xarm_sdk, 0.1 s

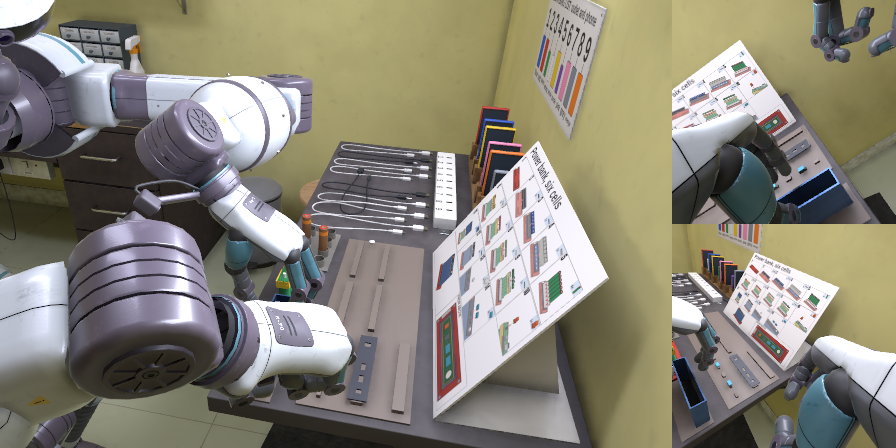R 753 -356 170, -17 26 -95, 85 53 -1, 11, tips 24 36 133, 26 80 136, 9 54 93. L 680 -163 118, 3 0 -100, -100 1 -3, 38, tips 21 -29 153, 30 -87 155, 6 -87 154. Base. Camera 855 -712 578, -14 86 -50, 98 18 4
right.set_servo_cartesian([753.3, -355.7, 169.5, -179.6, -18.3, 121.7])
right.set_gripper_position(80)
right.move_thumb(24.1, 35.6, 133.0)
right.move_index(25.8, 80.4, 135.6)
right.move_middle(8.9, 54.2, 92.9)
left.set_servo_cartesian([680.1, -163.5, 117.6, -178.2, 0.0, -90.7])
left.set_gripper_position(269)
left.move_thumb(20.9, -28.8, 153.2)
left.move_index(30.3, -86.5, 154.8)
left.move_middle(6.1, -87.1, 154.3)
base.move(0.0, 0.0, 0.0)

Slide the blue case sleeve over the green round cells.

right.set_servo_cartesian([753.1, -354.3, 170.2, -179.7, -18.3, 121.7])
right.set_gripper_position(78)
right.move_thumb(24.1, 35.4, 133.0)
right.move_index(25.9, 79.9, 135.5)
right.move_middle(8.9, 54.2, 93.1)
left.set_servo_cartesian([679.5, -167.6, 109.6, -177.8, -0.2, -90.6])
left.move_thumb(21.1, -28.7, 153.2)
left.move_index(30.3, -86.6, 154.8)
left.move_middle(6.1, -87.2, 154.3)
base.move(0.1, 0.1, 0.0)
